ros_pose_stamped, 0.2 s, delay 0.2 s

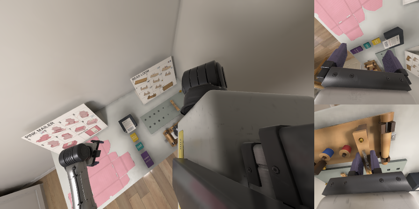R 15 -154 99, 0 0 -100, 78 63 0, 21. L 497 4 328, 0 0 -100, 0 -100 0, 94. Base. Head -86 69. Camera 164 -56 976, 2 -36 -93, -100 -7 0
right_pose: {position: {x: 0.0151, y: -0.1540, z: 0.0985}, orientation: {x: -0.433, y: -0.902, z: -0.001, w: 0.003}}
right_gripper: {position: 0.0208}
left_pose: {position: {x: 0.4973, y: 0.0044, z: 0.3283}, orientation: {x: -1.000, y: 0.000, z: 0.000, w: 0.000}}
left_gripper: {position: 0.0940}
base: {forward: 0.0000, left: 0.0000, turn_left: 0.000}
head: {pan: -1.502, tilt: 1.200}

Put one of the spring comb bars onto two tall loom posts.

right_pose: {position: {x: 0.0153, y: -0.1538, z: 0.0922}, orientation: {x: -0.433, y: -0.902, z: -0.001, w: 0.003}}
right_gripper: {position: 0.0001}
left_pose: {position: {x: 0.4974, y: 0.0043, z: 0.3283}, orientation: {x: -1.000, y: 0.000, z: 0.000, w: 0.000}}
